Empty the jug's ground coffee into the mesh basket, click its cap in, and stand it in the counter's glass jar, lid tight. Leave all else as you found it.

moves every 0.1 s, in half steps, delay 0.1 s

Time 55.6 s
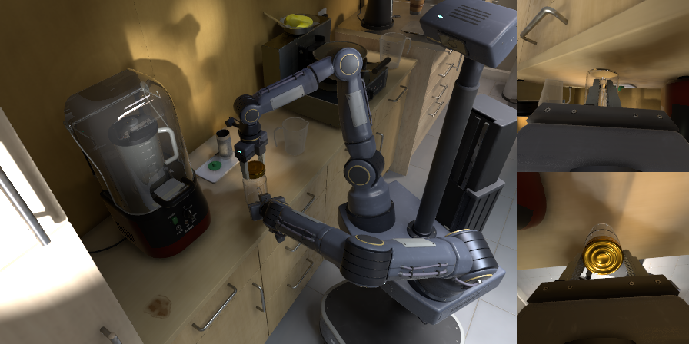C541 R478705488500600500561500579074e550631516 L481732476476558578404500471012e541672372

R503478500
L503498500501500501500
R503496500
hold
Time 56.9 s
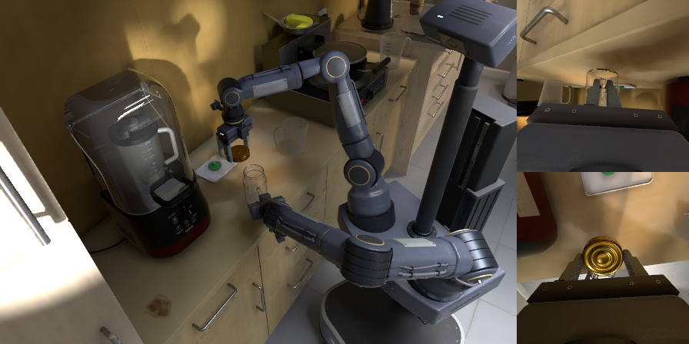C541 R464699502500600500566500575074e540636520 L481732476476558578404500470012e541672372

R484596518500508503500
R497600506501506501500
R503602500501506501500
R503596497500506500500
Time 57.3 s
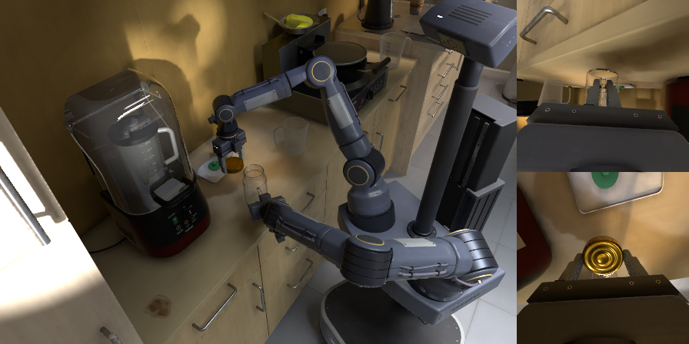C541 R458720508500600500571500571074e533642525 L481732476476558578405500470012e541672372

R504576498500506500500
R504552498
R503534500500502503500
R501524499499502501522
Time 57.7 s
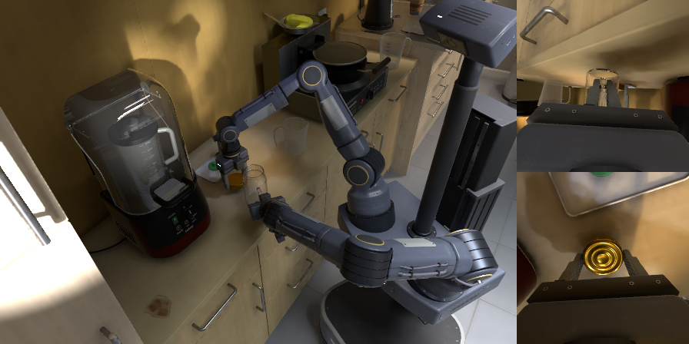C541 R459737508500600501573500568074e528646527 L481732476476558578404500470012e541672372

R503512500500500500500
R503502500
hold
hold
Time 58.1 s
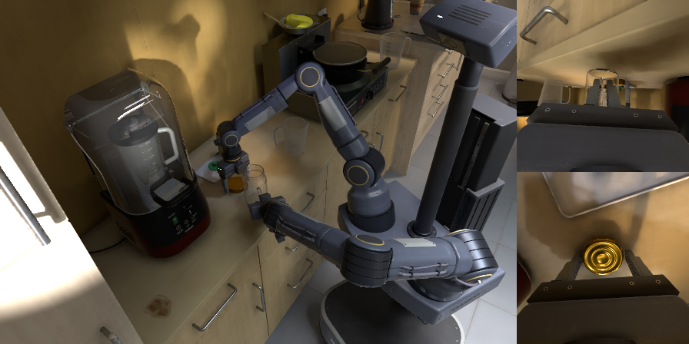C541 R459740508500600500573500568089e527647527 L481732476476558578405500470012e541672372

hold
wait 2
R501486499
R501470499500504500460
R500454503500510500460
